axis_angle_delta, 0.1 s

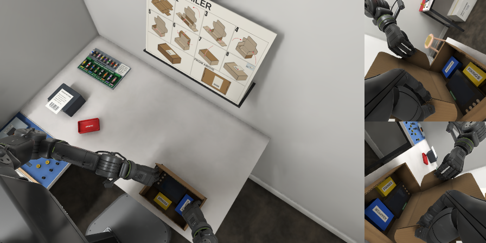R 368 -173 184, 41 6 -91, -4 100 5, 0, tips 12 27 104, 17 36 103, 5 39 104, -12 41 103, -24 43 92. L 342 27 183, 41 6 -91, -24 97 -5, 0, tips 13 -30 103, 18 -40 104, 3 -41 104, -10 -42 103, -23 -43 92. Base. Camera 321 -158 1112, 26 27 -93, 72 -70 0

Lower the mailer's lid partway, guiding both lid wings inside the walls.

right position: -1.2 0.1 -1.7; rotation: 0.15 -0.98 -0.12 10.6; thumb: 0.4 2.8 -1.4; index: -0.2 -1.5 -0.9; middle: -0.1 -0.5 -0.3; ring: 0.2 -0.7 -0.4; little: 0.1 -0.3 -0.1
left position: -1.0 0.4 -1.8; rotation: 0.13 -0.99 -0.05 10.0; thumb: 0.3 -2.5 -1.2; index: -0.2 1.3 -0.7; middle: 0.1 0.7 -0.4; ring: 0.1 0.7 -0.3; little: 0.0 0.2 -0.1
base: 0.0 0.0 0.0
